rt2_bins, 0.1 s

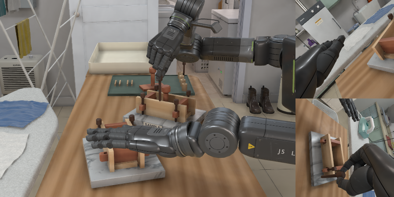R 528 -99 212, 26 -15 -95, 62 78 5, 4, tips 16 33 124, 16 58 125, 7 45 63, -10 42 56, -22 41 51. L 680 195 109, 39 -29 -87, -70 52 -49, 29, tips 55 -104 74, 26 -141 101, 4 -155 100, -17 -145 97, -40 -123 85. Base. Camera 806 837 506, -23 -91 -35, -97 25 0

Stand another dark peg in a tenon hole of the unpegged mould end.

0 137 144 126 128 127 133 255 128 128 128 128 128 128 128 128 128 128 128 128 128 128 128 128 128 128 128 128 128 177 128 128 128 128 128 128 128 128 128 128 128 128 128 128 128 128 128 128
